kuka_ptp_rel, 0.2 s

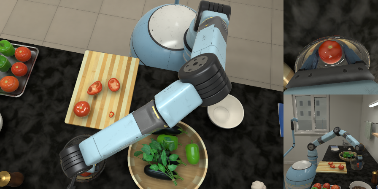R joints 47 56 -48 75 -140 -62 -59, 386 -772 39, -4 -9 -100, -63 -77 9, 80. Camera 561 -634 1010, -29 20 -93, 55 84 1

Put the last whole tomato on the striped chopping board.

PTP_REL {A1 0.02, A2 0.17, A3 0.09, A4 0.08, A5 0.12, A6 0.23, A7 -0.06}
